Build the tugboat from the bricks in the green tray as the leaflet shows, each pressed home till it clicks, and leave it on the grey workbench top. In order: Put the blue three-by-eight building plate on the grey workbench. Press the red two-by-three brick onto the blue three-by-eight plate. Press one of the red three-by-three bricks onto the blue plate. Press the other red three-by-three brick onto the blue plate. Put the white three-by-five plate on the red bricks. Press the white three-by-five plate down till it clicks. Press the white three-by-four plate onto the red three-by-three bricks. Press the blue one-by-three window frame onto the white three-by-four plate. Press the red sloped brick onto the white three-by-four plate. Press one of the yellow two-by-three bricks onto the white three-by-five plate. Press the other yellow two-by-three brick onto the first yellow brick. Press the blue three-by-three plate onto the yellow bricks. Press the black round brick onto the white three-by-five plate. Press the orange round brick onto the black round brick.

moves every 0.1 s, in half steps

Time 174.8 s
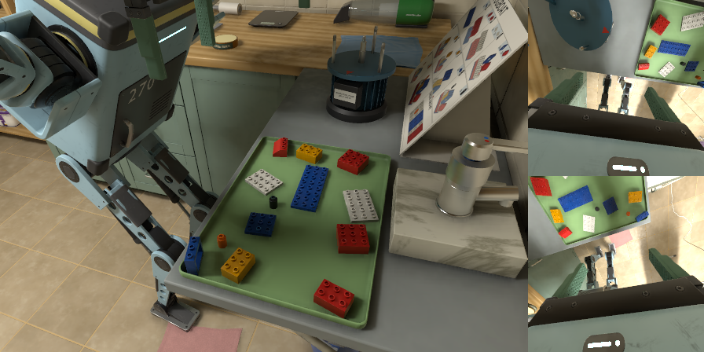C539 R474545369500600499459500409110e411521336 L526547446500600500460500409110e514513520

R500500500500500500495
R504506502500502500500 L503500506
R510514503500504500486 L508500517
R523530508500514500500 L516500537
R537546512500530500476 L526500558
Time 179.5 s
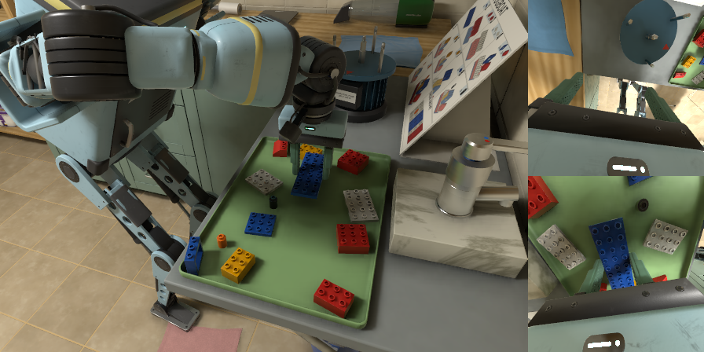C539 R520608385500600500404500529047e452537351 L545547490500600500460500408110e513523553

R501468564500466500500
R499482585498452502500
R500492593500442500500
R500500597500438500500e535502547
R498506597500438500500e535502551
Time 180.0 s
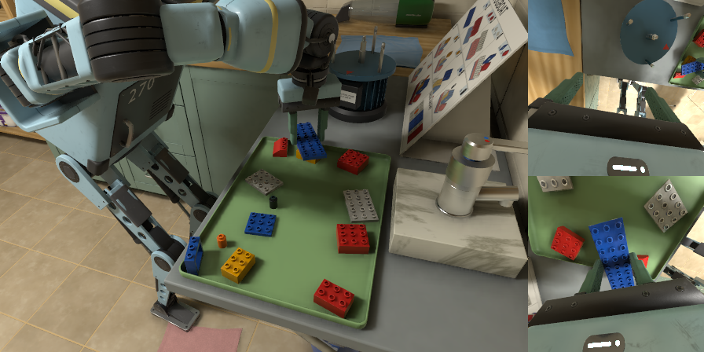C539 R520605409500600499402500479047e460535361 L545548490500600500460500408110e513523553

R498508599502438500500e536504555
R498510599502440500500
R500514597502440500500
R499520591500442500500
R500530574500456500500
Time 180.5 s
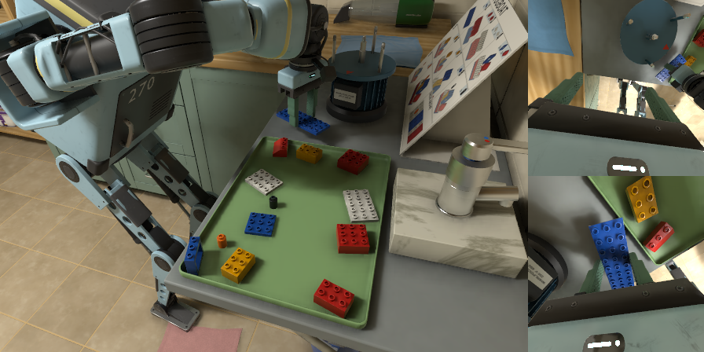C539 R520609435500600500429499430047e469539377 L545547490500600500460500408110e513523553

R500536554502472500500
R499534528502484500500
R499526506e505508508
R500514498
hold
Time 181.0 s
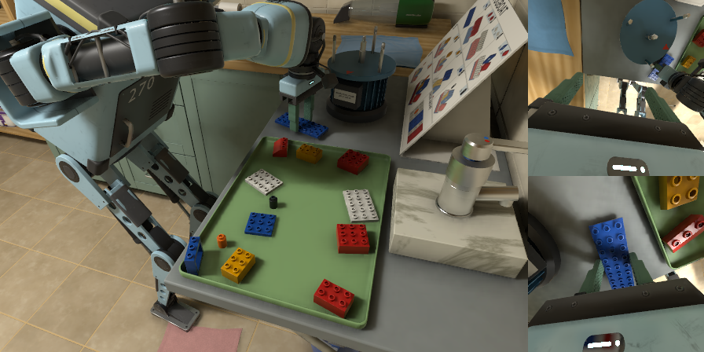C539 R520616440500600500436500423047e473543382 L545547490500600500460500408110e513522553

hold
hold
R500502500
R500506500
R500510500
R502510500
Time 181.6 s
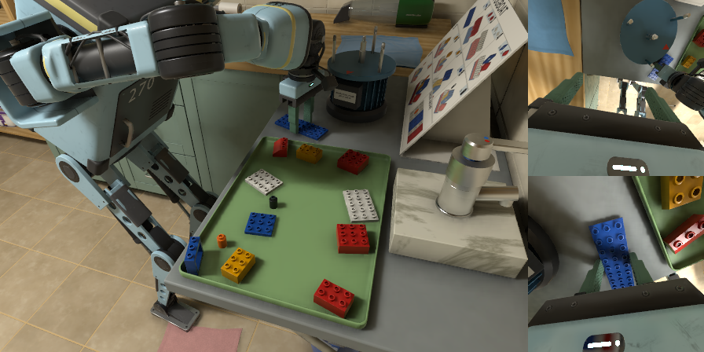C539 R520617440499600500436500423047e473544382 L545547490500600500460500408110e513523553

R502510500
R500510500
R500500500
hold
hold
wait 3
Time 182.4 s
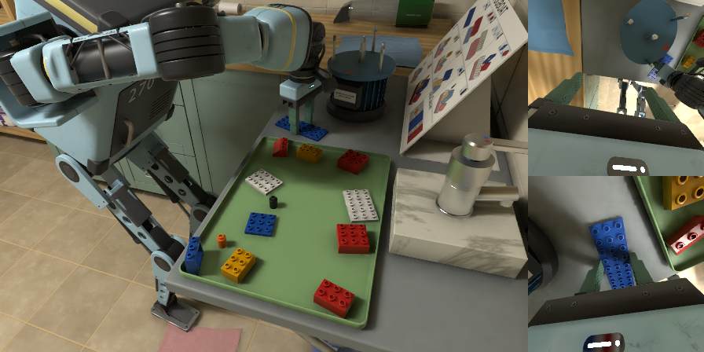C539 R520618440500600500436500423047e473544382 L545547490500600500460500408110e513523553

R500500500500500500513
hold
hold
hold
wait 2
R498488500
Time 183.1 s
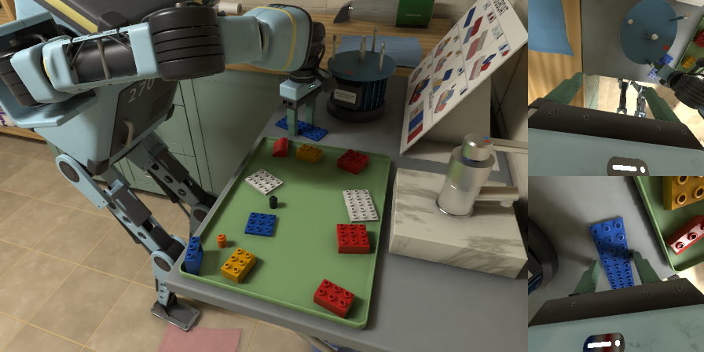C539 R520618440500600500436500423060e473544382 L545547490500600500460500408110e513523553

R500476498
R501462488500504500500
R501454474500508500500
R502458443500518500500
R501470413500528500500e470476443
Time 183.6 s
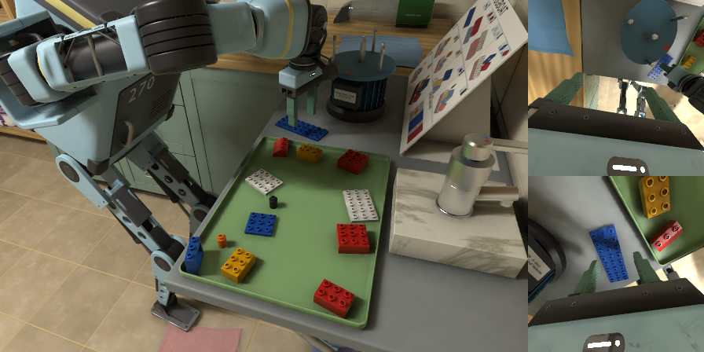C539 R520608434500600500430500428060e470540377 L545547490500600500460500408110e513523553

R501480397500534500500e463478435
R503488393500536500500
R503494391498538500500
R503496391498538500500
R503498391500538502500e463498450
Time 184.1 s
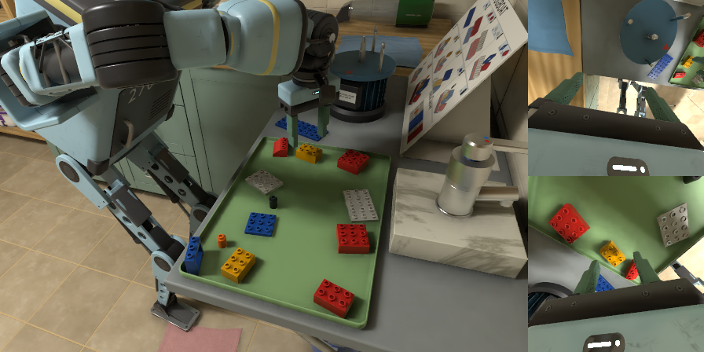C539 R520605405500600500410500456060e459537359 L545547490500600500460500408110e513523553

R502498389500538502500
R502496389500538500500
R503498391500536500500
R503498391498536500500e466502467
R503498391498538500500
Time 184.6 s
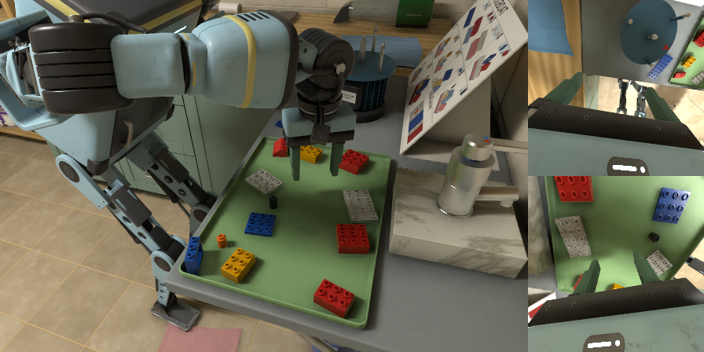C539 R520604374500600500400500490060e449538348 L545548490500600500460500408110e513523553

R505496391500538498500
R504498389500538500500
R502498389498536500500e484508486
R503498391498536500500e493510491
R505500391498538500500e500514496
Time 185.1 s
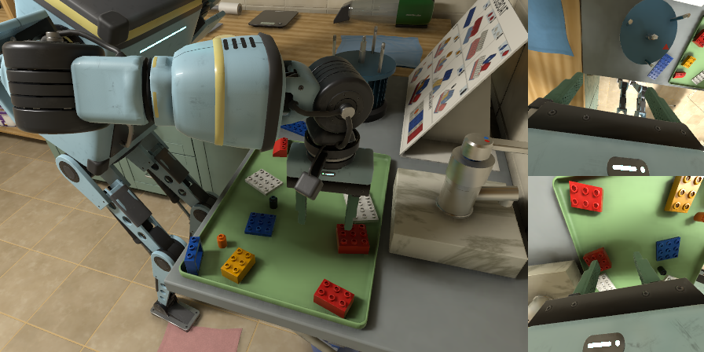C539 R521603344500600500403500526060e445541343 L545547490500600500460500408110e513523553

R503506393500538500500e504520500
R502514405498536498500e512524501
R502522423498534500500e515524508
R503520451498526500500
R502520478498516498500
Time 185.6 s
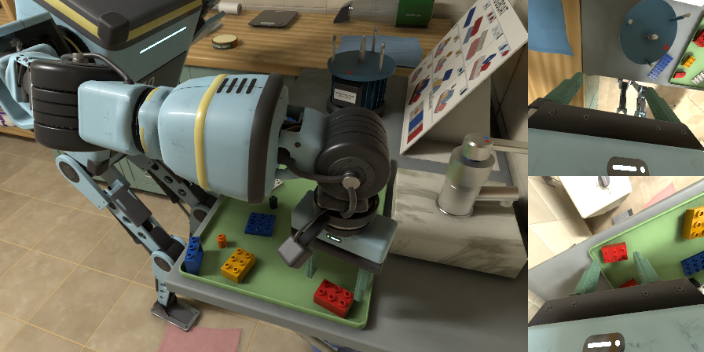C539 R521607321500600500416500555060e448547344 L545548490500600500460500408110e513523553

R501512494500508498500
R500504498500502500500
hold
hold
R500510504
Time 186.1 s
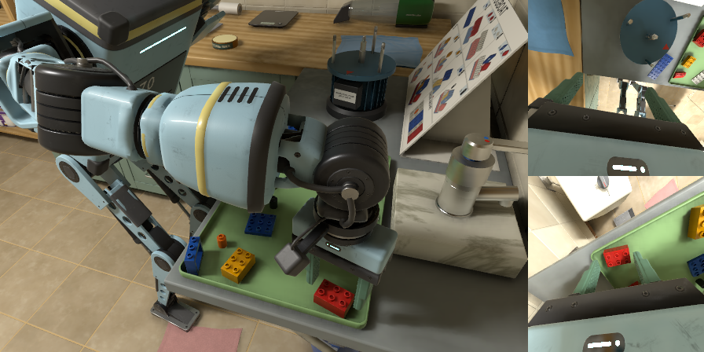C539 R521609321500600500418500558060e448548344 L545547490500600500460500408110e513523553

R501520506
R500524504
R500522502
hold
R500504500
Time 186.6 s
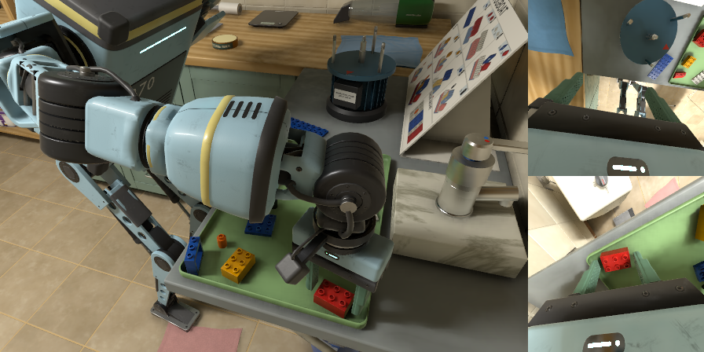C539 R521614321500600500418500558060e448550343 L545547490500600500460500408110e513523553

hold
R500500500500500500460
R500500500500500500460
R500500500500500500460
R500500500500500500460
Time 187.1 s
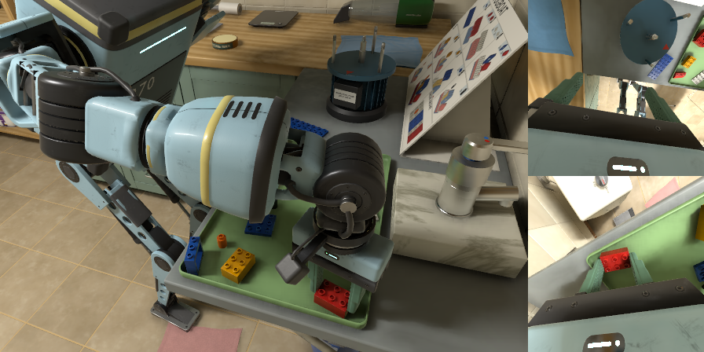C539 R521614321500600500418500558046e448550343 L545547490500600500460500408110e513523553

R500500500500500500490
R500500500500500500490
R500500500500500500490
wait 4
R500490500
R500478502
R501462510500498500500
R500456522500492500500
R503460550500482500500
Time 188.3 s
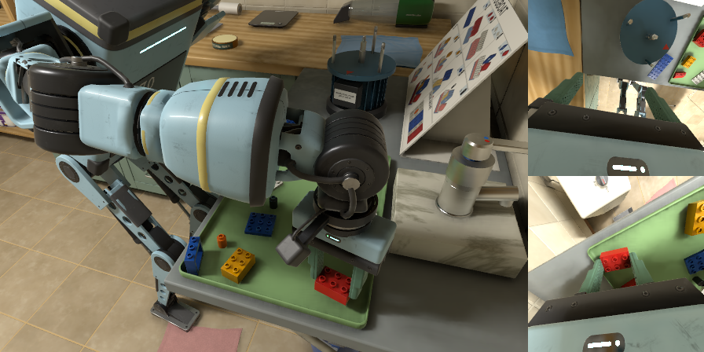C539 R522607324500600500417500555047e447547343 L545547490500600500460500408110e513523553

R504472580500472500500e490468501
R504482596500464502500e497470506
R505490602500462502500e505480510
R507496604502460500500e507486511
R507498606502460500500e514486517
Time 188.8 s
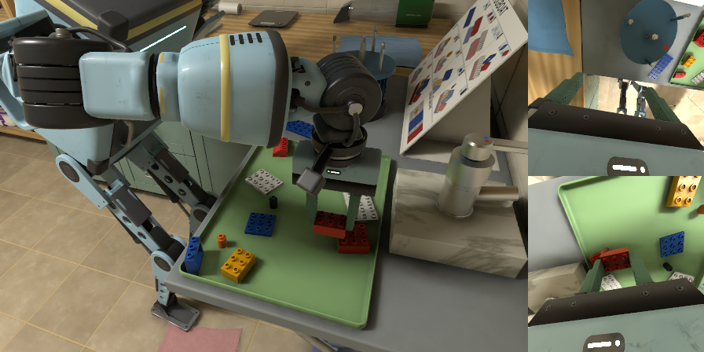C539 R523602349500600499403500526046e447540345 L545548490500600500460500408110e513523553

R505500604502460502500
R505500604500460500500
R505502604500460500500
R507500604500460500500e530494533
R507500604502460500500e534494539
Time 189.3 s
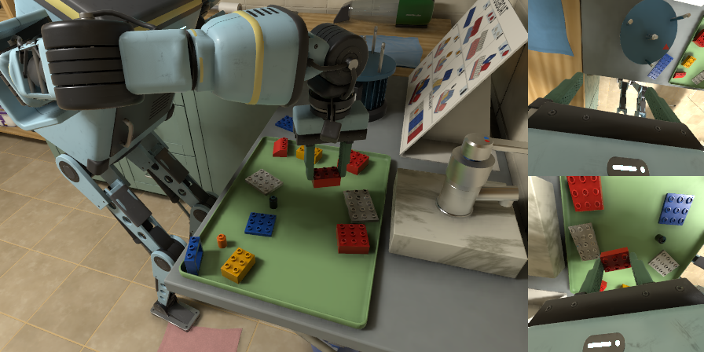C539 R525602375500600499400500491046e453538352 L545547490500600500460500408110e513522553

R507500604502460500500e535494543
R505500604500460500500e537498546
R505500604500460500500e535496551
R505502604500458500500
R507502604500460500500
